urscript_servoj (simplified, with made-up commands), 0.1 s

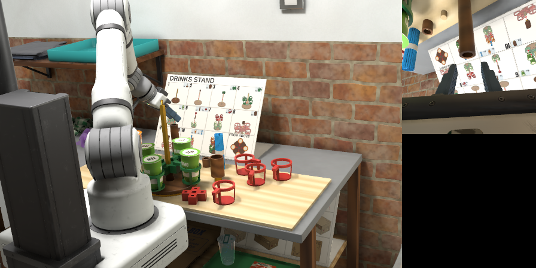R joints -37 42 92 -62 41 108, 666 290 179, 60 -27 -75, 41 91 0, 39. Torso joints 538. Camera -749 -794 714, 78 54 -32, 54 -84 -8
servoj([-0.6387, 0.7371, 1.6097, -1.0789, 0.7125, 1.8870])
rq_move(163)
set_torso([0.538])

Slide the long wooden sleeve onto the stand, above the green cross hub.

servoj([-0.6384, 0.7463, 1.6090, -1.0860, 0.7084, 1.8977])
